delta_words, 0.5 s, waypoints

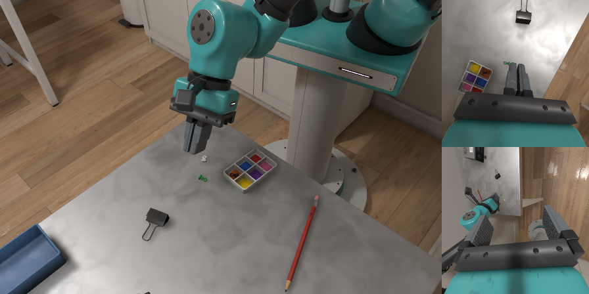R -218 248 646, 2 79 -61, -73 43 53, 94. L -63 474 435, -26 85 -45, -87 -1 49, 2. Camera 546, -3 74 67, 100 4 0

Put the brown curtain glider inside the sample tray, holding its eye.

R right 0 L right 64 down 4 near 38 ccw 19 open 2
